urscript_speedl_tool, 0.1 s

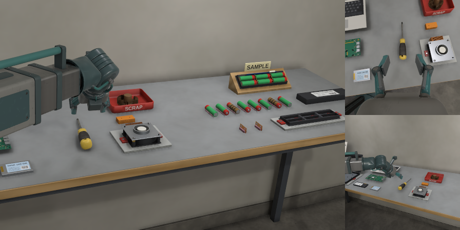R -187 558 1219, -21 74 64, 95 0 30, 65. Camera 1501, 3 42 91, 100 -7 0

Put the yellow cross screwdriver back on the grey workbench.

speedl(in_tool([0.000, 0.000, 0.000, 0.00, 0.00, 0.00]), a=5)
rq_move(83)
